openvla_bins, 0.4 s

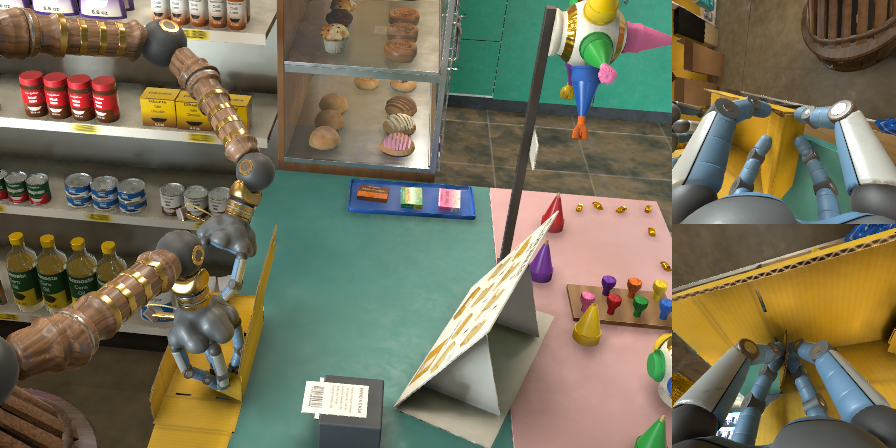R -217 292 1517, 18 86 49, 89 -35 28, 1, tips 0 -10 177, 10 3 178, 0 11 177, -10 -1 177. L -275 152 1682, -37 93 -5, -72 -26 64, 50, tips 0 34 178, 41 3 180, 4 -36 179, -36 1 179. Base. Camera 1140, 3 -83 -56

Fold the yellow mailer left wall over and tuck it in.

128 128 128 128 128 128 0 128 128 128 128 128 128 128 128 128 128 128 128 129 127 127 129 127 131 69 128 128 128 125 126 127 126 127 128 129 128 128 128 128 128
